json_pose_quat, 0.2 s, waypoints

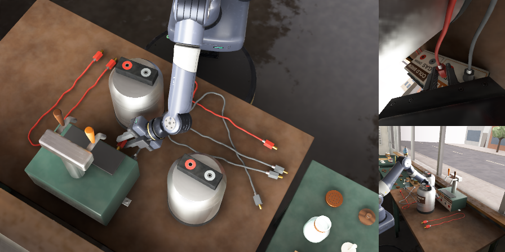R 629 -167 80, 13 -75 -65, 25 66 -71, 22. Camera 1224 89 1590, -41 -3 -91, -15 99 3
{"arm": {"position": [0.629, -0.167, 0.080], "rotation": [0.114, 0.089, 0.904, -0.403], "gripper": 0.022}}

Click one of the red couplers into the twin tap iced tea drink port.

{"arm": {"position": [0.628, -0.177, 0.048], "rotation": [0.112, 0.085, 0.905, -0.402], "gripper": 0.001}}
